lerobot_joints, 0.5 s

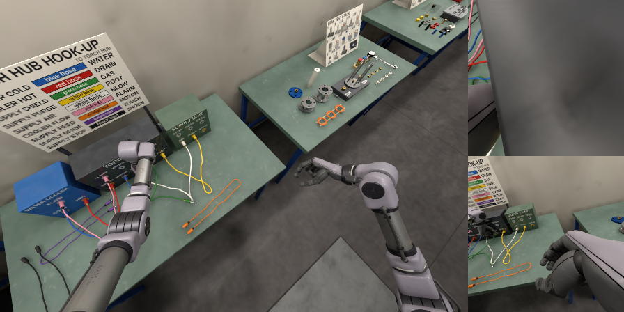R joints -1 42 123 77 -74 28, 420 -242 278, -28 64 -72, 95 27 -14, 23, tips 15 28 124, 22 66 125, 5 66 125, -11 40 66, -27 38 59. L joints 34 13 47 1 -79 128, 575 438 57, 43 -28 -86, 56 -66 50, 12, tips 13 -32 124, 21 -59 124, 5 -60 125, -12 -43 56, -28 -40 51. Torso joints 631. Base. Head 0 64. Camera 222 0 873, 44 0 -90, 0 -100 0
{"right_j1.pos": -0.6, "right_j2.pos": 42.4, "right_j3.pos": 122.8, "right_j4.pos": 76.7, "right_j5.pos": -73.8, "right_j6.pos": 27.7, "right_grip.pos": 24, "right_thumb_x.pos": 15.2, "right_thumb_y.pos": 28.2, "right_thumb_z.pos": 124.4, "right_index_x.pos": 22.2, "right_index_y.pos": 66.0, "right_index_z.pos": 125.4, "right_middle_x.pos": 5.0, "right_middle_y.pos": 65.9, "right_middle_z.pos": 125.3, "right_ring_x.pos": -11.3, "right_ring_y.pos": 40.4, "right_ring_z.pos": 65.9, "right_little_x.pos": -27.1, "right_little_y.pos": 37.9, "right_little_z.pos": 59.3, "left_j1.pos": 33.5, "left_j2.pos": 12.8, "left_j3.pos": 46.8, "left_j4.pos": 0.8, "left_j5.pos": -79.1, "left_j6.pos": 127.7, "left_grip.pos": 12, "left_thumb_x.pos": 13.2, "left_thumb_y.pos": -32.4, "left_thumb_z.pos": 124.2, "left_index_x.pos": 21.5, "left_index_y.pos": -58.6, "left_index_z.pos": 124.5, "left_middle_x.pos": 5.0, "left_middle_y.pos": -60.0, "left_middle_z.pos": 125.2, "left_ring_x.pos": -11.8, "left_ring_y.pos": -42.9, "left_ring_z.pos": 55.7, "left_little_x.pos": -27.7, "left_little_y.pos": -40.1, "left_little_z.pos": 50.5, "t1.pos": 631.4, "forward.pos": 0.0, "left.pos": 0.0, "turn_left.pos": 0.0, "pan.pos": 0.0, "tilt.pos": 63.9}

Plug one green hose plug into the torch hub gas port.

{"right_j1.pos": -0.6, "right_j2.pos": 42.4, "right_j3.pos": 122.9, "right_j4.pos": 76.7, "right_j5.pos": -73.8, "right_j6.pos": 27.8, "right_grip.pos": 24, "right_thumb_x.pos": 15.1, "right_thumb_y.pos": 27.5, "right_thumb_z.pos": 124.4, "right_index_x.pos": 22.7, "right_index_y.pos": 66.4, "right_index_z.pos": 125.2, "right_middle_x.pos": 5.0, "right_middle_y.pos": 66.3, "right_middle_z.pos": 125.5, "right_ring_x.pos": -11.5, "right_ring_y.pos": 40.4, "right_ring_z.pos": 66.0, "right_little_x.pos": -27.4, "right_little_y.pos": 37.8, "right_little_z.pos": 59.4, "left_j1.pos": 26.4, "left_j2.pos": 13.7, "left_j3.pos": 62.9, "left_j4.pos": 1.8, "left_j5.pos": -88.4, "left_j6.pos": 126.2, "left_grip.pos": 24, "left_thumb_x.pos": 13.9, "left_thumb_y.pos": -28.3, "left_thumb_z.pos": 124.0, "left_index_x.pos": 22.6, "left_index_y.pos": -65.8, "left_index_z.pos": 124.7, "left_middle_x.pos": 5.0, "left_middle_y.pos": -67.2, "left_middle_z.pos": 124.2, "left_ring_x.pos": -11.8, "left_ring_y.pos": -40.9, "left_ring_z.pos": 60.7, "left_little_x.pos": -27.7, "left_little_y.pos": -39.1, "left_little_z.pos": 54.5, "t1.pos": 631.3, "forward.pos": -0.2, "left.pos": -0.1, "turn_left.pos": 0.0, "pan.pos": 0.1, "tilt.pos": 63.9}
